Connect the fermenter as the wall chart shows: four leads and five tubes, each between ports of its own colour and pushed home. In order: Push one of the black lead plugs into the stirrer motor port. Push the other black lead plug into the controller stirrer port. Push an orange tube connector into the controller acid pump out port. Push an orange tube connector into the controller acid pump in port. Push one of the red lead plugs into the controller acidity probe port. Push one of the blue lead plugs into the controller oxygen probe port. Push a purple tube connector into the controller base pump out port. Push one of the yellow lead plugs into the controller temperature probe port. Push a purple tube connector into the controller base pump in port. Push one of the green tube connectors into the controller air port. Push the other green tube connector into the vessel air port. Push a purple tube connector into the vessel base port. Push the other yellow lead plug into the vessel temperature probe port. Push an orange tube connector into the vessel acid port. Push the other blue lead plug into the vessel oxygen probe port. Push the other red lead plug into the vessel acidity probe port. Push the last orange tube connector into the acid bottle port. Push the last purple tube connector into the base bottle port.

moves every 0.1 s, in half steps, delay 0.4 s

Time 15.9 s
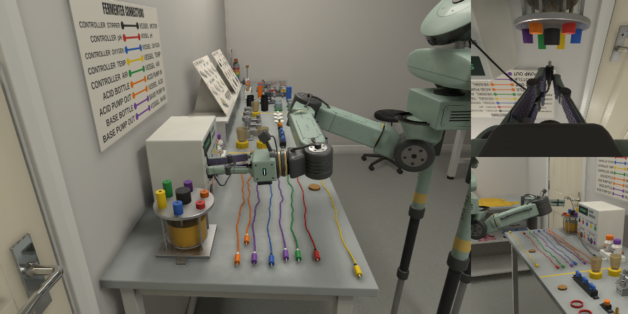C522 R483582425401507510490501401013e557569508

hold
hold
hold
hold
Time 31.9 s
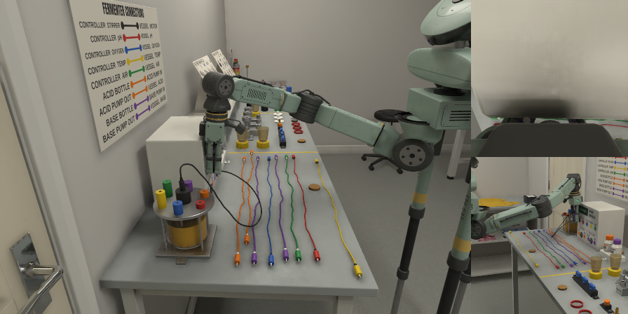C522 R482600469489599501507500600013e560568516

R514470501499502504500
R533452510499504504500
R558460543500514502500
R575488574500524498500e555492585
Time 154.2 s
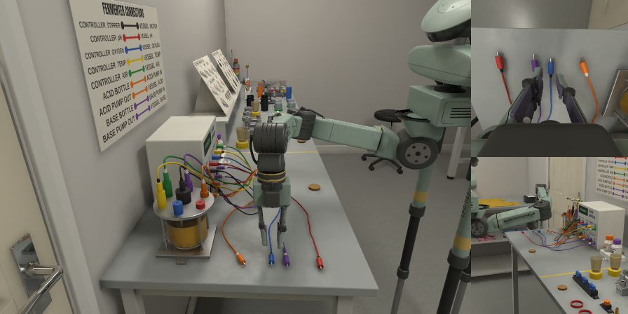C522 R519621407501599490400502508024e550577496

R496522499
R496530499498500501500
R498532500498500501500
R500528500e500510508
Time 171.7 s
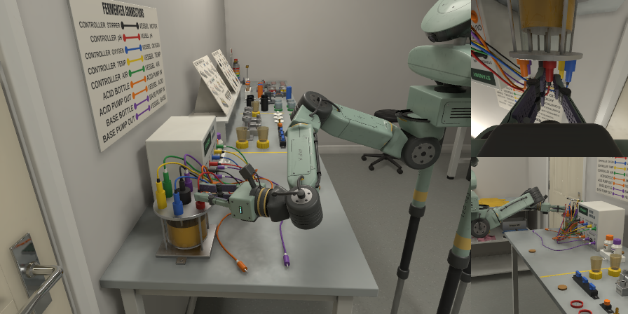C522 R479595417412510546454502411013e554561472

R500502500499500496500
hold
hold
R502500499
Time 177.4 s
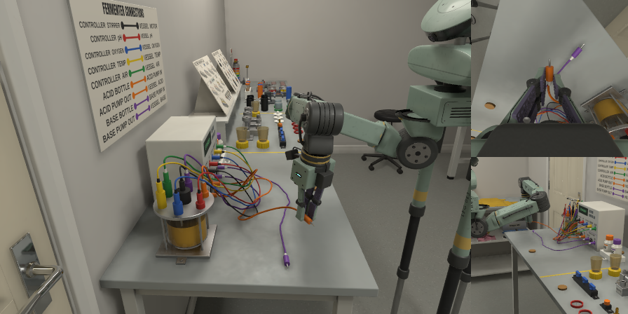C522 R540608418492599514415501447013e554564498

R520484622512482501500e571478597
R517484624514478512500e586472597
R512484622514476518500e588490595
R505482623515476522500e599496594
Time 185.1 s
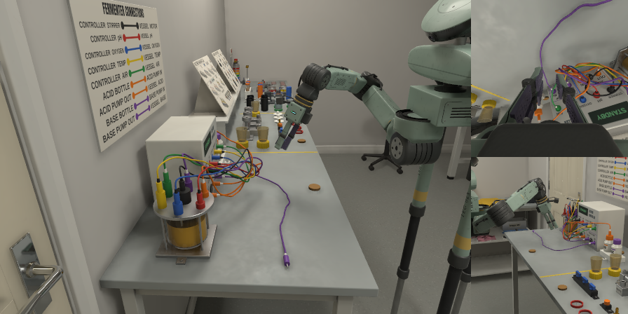C522 R538596502462592501449480416024e629561563

R480518361493548480500e388498419
R478518363497548489500e397508417
R477516365498548493500e404510411
R477518367499546496500e410518406
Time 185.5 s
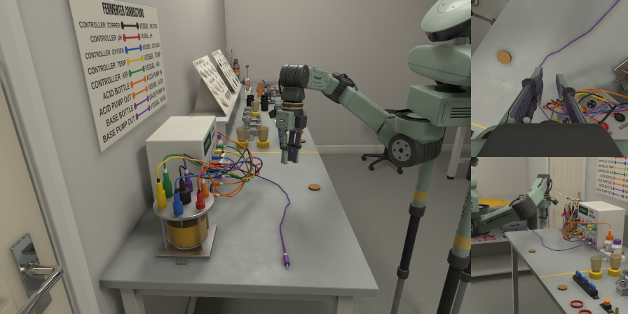C522 R539598474496599490422491439024e597559552

R477520367499542498500
R477518365499538498500e427518392
R477518367499536498500e437518388
R476524371498530500500e451510389
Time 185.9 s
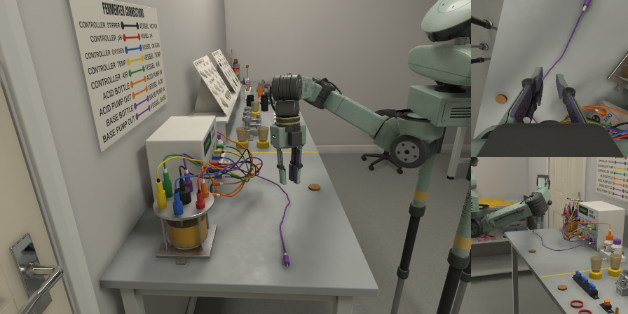C522 R535602447502599489405499469024e575560535

R481540391498522500500e464510409
R487558419500512502500e475520434
R492564457498506501500e483528469
R496558485e491526496
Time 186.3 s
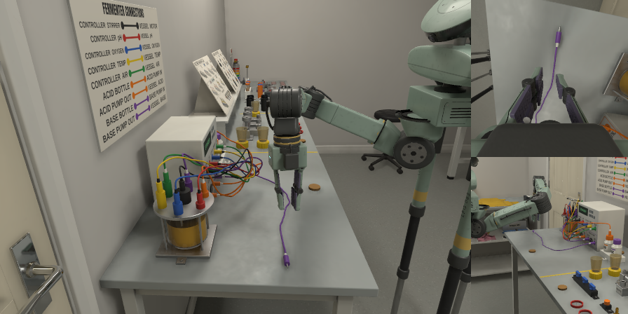C522 R530606420503599489400502495024e560563513

R498534500
hold
hold
hold
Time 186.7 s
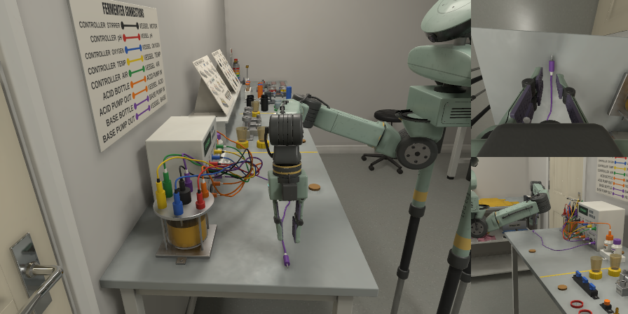C522 R528618405502599489400502504024e553567498

R496508501501500502500
R493514502503500505500
R494512501
hold
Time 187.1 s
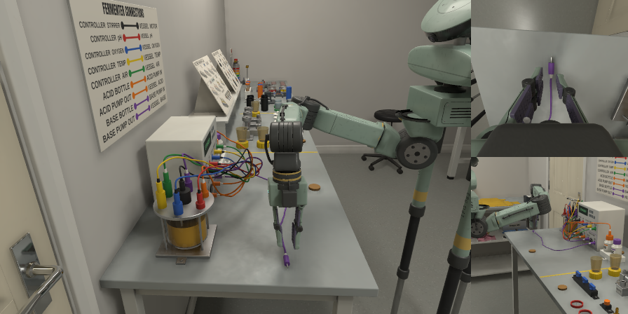C522 R528620405501599488400502503024e553568498

hold
hold
R502512500
R504524501498500500500
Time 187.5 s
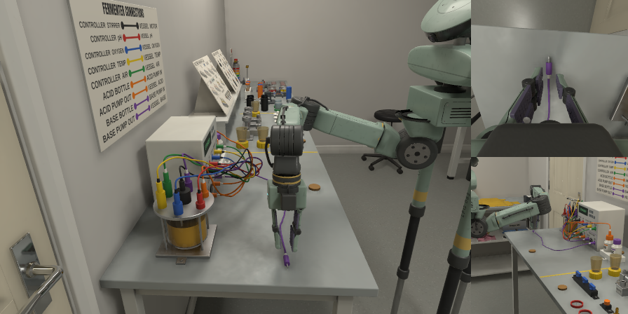C522 R527622405499599489400500503024e553569498

R502532500
R500530500
R500526500
R500520500
R500514500
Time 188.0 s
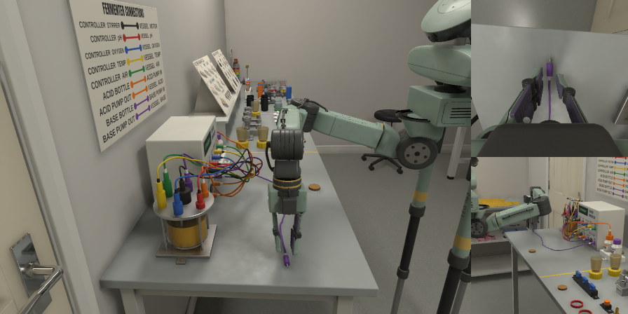C522 R527625405500599489400500503024e553570499

R500510500500500500476
hold
hold
hold
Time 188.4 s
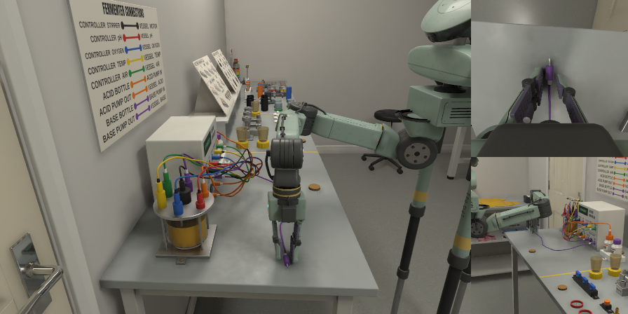C522 R527630405500599489400500503024e552573499

hold
hold
R498498500
R498474500e504480499
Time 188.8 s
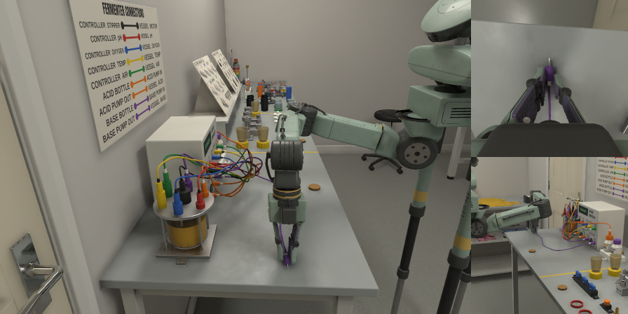C522 R527631405500599489400500503013e552574499

R499446504500500502500e508466500
R502420519501498504500e515458514
R503414540502496507500e522458530
R501416564503490511500e531456551
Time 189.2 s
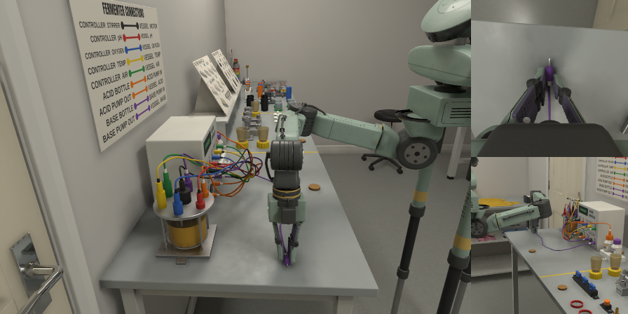C522 R527631405500599489400500503013e552574499

R503420581505486514500e530474563
R503426589508484518500e529490567
R503428591509482521500
R503430589513480524500
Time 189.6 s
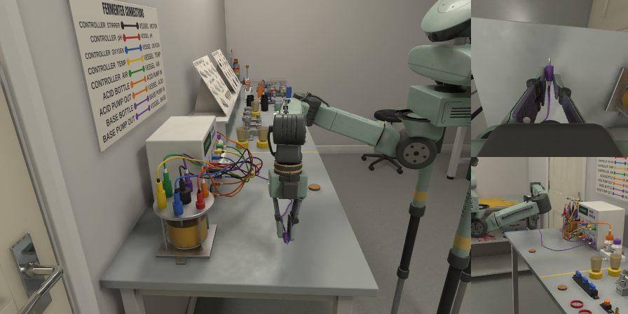C522 R527615411496599489400496501013e555566502

R503428591514478526500
R502434593516478527500e554472565
R501438597518476527500e560476568
R502446603520476527500e563488571
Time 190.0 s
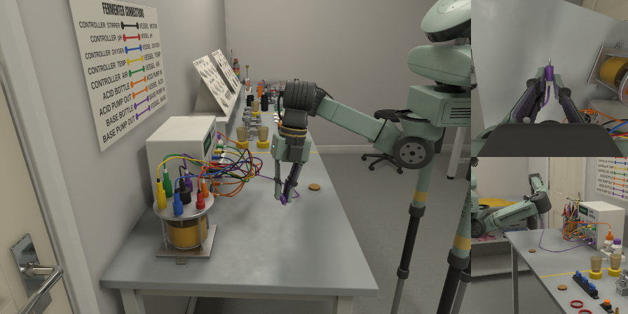C522 R528599429483598493402482489013e562562516

R499454607520476527500e566502576
R498466609522476528500e574508578
R499474615526476529500e587510581
R499486615528478529500e590522577
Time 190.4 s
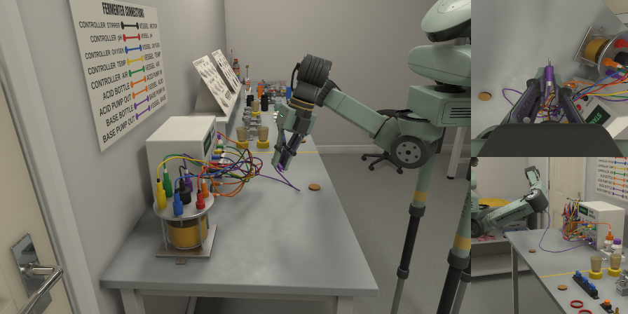C522 R528585449465594499411466470013e573556530

R497492616530478530500e591540575
R497498615530478528500e590554571
R497500616532480528500e597564569
R497500616532482528500e601570559
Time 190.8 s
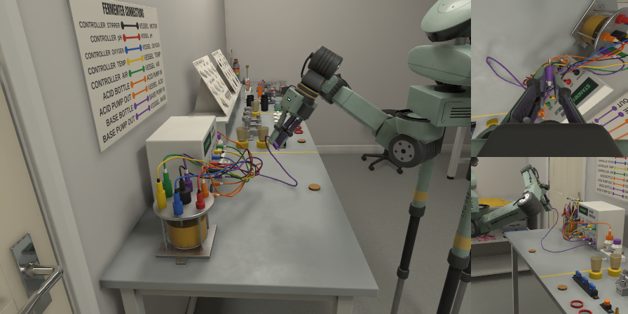C522 R528579472446584506426456449013e588558546

R493502616533482526500e600576547
R486502618535484527500e602582539
R478504616535486527500e596586529
R468508607535488525500e580578517
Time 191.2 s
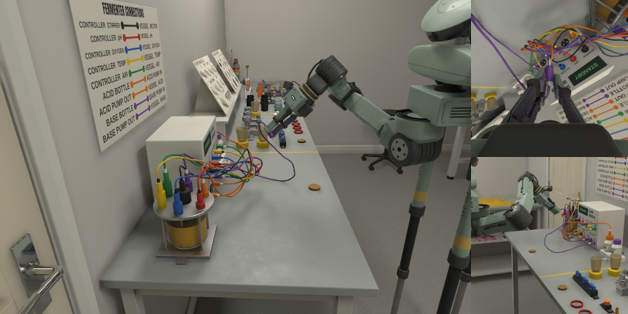C522 R528578498427567513447456428013e612572563

R460510608536490523500
R451512601534492523500
R443516599532492522500
R436518594530494520500
